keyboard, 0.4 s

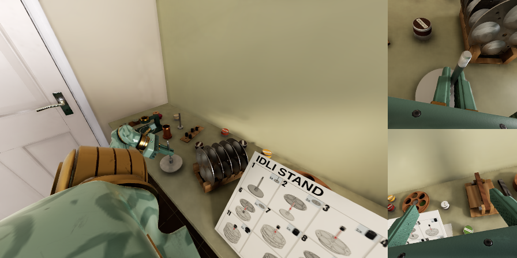R 454 82 -157, 63 50 60, 69 -1 -72, 110. L -109 435 443, 79 58 17, 21 1 -98, 8. Base. Head 59 34. Camera 537, 0 56 83, 100 0 0

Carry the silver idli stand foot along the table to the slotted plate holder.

L> f7 x8
